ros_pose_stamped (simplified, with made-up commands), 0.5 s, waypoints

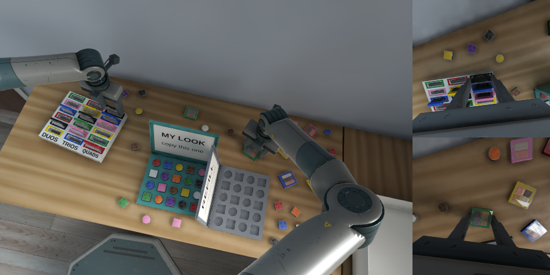R 625 -452 12, 0 0 -100, -44 -90 0, 57. L 681 84 63, 0 0 -100, -24 -97 0, 57. Camera 251 -254 978, 38 -2 -93, 14 -99 7
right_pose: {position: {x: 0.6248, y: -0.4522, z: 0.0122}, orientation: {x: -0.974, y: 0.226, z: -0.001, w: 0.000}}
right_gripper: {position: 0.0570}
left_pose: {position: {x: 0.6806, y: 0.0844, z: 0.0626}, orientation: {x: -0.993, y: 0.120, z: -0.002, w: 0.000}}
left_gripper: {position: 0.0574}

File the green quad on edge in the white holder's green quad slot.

right_pose: {position: {x: 0.6249, y: -0.4528, z: 0.0126}, orientation: {x: -0.974, y: 0.226, z: -0.001, w: 0.000}}
right_gripper: {position: 0.0460}
left_pose: {position: {x: 0.6806, y: 0.0847, z: 0.0617}, orientation: {x: -0.993, y: 0.120, z: -0.002, w: 0.000}}
left_gripper: {position: 0.0724}
